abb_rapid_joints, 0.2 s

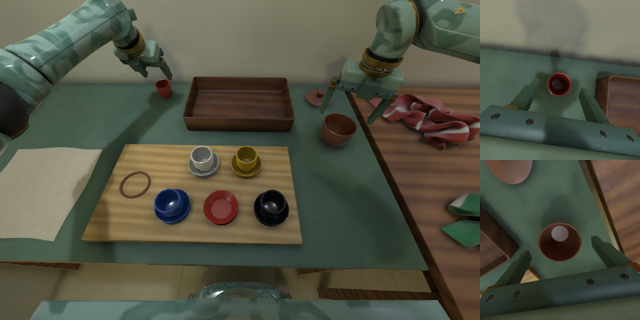R joints 111 48 -98 91 -118 106 -151, 565 -281 102, -1 0 -100, -34 -94 0, 110. L joints 96 28 -75 51 94 -82 39, 762 272 93, 44 -5 -90, -13 -99 -1, 73. Torso joints 216. Base. Head 0 56. Camera 193 0 437, 56 0 -83, 0 -100 0
T_ROB_R: MoveAbsJ [111.4,48.1,-97.9,91.0,-118.4,106.3,-151.4], vmax, fine, tool0;
T_ROB_R: g_MoveTo 110.0;
T_ROB_L: MoveAbsJ [96.0,28.0,-74.6,51.5,93.5,-82.3,39.1], vmax, fine, tool0;
T_ROB_L: g_MoveTo 72.8;
Set_torso [216.2];
Set_base [0.0,0.0,0.0];
Set_head [0.0,56.1];

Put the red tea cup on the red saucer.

T_ROB_L: MoveAbsJ [95.9,28.1,-74.6,51.8,93.4,-82.1,39.3], vmax, fine, tool0;
Set_base [0.2,0.0,0.0];
